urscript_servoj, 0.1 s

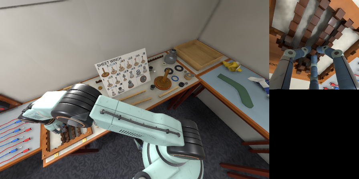R joints -52 56 63 -5 52 -36, 379 536 35, 1 8 -100, -1 100 8, 17, tips 0 -17 147, 14 8 146, -14 8 147. Torso joints 276. Base. Camera 34 176 693, 48 -27 -83, -48 -88 0
servoj([-0.9100, 0.9813, 1.1028, -0.0825, 0.9004, -0.6333])
rq_move(225)
set_thumb([0.000, -0.017, 0.147])
set_index([0.014, 0.008, 0.146])
set_middle([-0.014, 0.008, 0.147])
set_torso([0.276])
set_base([0.000, 0.000, 0.0000])

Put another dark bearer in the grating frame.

servoj([-0.9094, 0.9864, 1.1018, -0.0826, 0.8962, -0.6337])
rq_move(252)
set_thumb([0.000, -0.012, 0.145])
set_index([0.011, 0.004, 0.144])
set_middle([-0.010, 0.004, 0.144])
